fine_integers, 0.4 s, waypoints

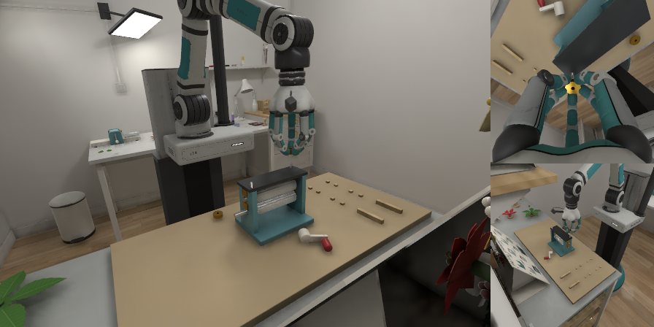R 550 82 197, 0 0 -100, -100 9 0, 21, tips 0 -17 146, 17 -5 146, 11 16 147, -11 16 146, -16 -5 146. Base. Camera 1000 -302 373, -82 46 -34, 50 86 -6
54963,8217,19736,21146,-23228,26,2090,0,-1714,14635,1741,-533,14595,1088,1553,14657,-1110,1571,14572,-1620,-484,14612,0,0,0

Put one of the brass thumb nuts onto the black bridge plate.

55144,8241,17714,21141,-23226,20,623,0,-476,13989,177,177,13641,-44,10,13614,-78,190,13604,173,-151,13604,3,-8,0
